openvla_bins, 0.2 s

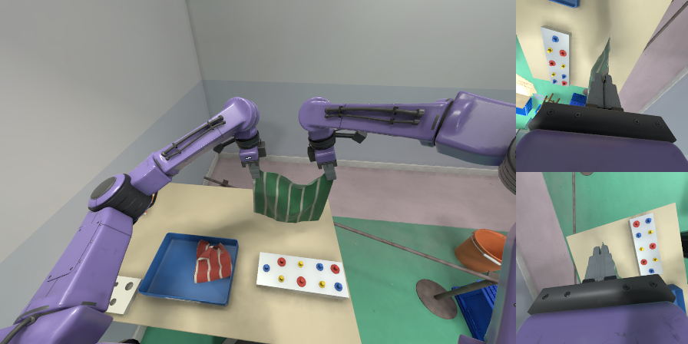R 230 10 542, 41 72 57, -21 68 -70, 2. L -6 5 576, 17 71 68, 5 -70 72, 6. Base. Head 3 44. Camera 1535, 0 -72 -70

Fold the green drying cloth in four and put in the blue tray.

129 132 136 129 118 121 1 129 127 129 128 124 141 13 128 128 128 128 128
